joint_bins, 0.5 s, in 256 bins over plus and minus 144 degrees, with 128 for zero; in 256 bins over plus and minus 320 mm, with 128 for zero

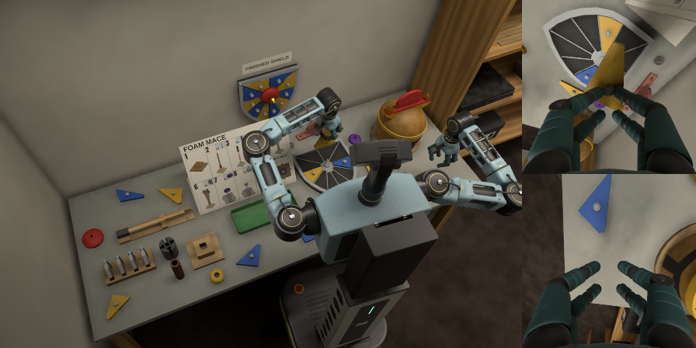R joints 113 119 -105 129 85 -101 -5, 274 -463 134, 0 0 -100, 96 27 0, 22, tips 19 -19 131, 19 19 131, -19 18 131, -19 -19 131. L joints 98 12 -86 87 -86 85 112, 468 -62 213, 12 -17 -98, 81 59 -1, 12, tips 19 13 131, 19 -14 131, -19 -13 131, -19 12 131. Torso joints 620. Base. Camera -486 485 1515, 54 -15 -83, -28 -96 0

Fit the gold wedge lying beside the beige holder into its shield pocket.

128 128 128 128 128 128 128 51 128 128 128 128 128 128 128 128 128 128 128 128 121 114 122 109 124 121 127 20 128 128 128 128 128 128 128 128 128 128 128 128 128 128 128 128
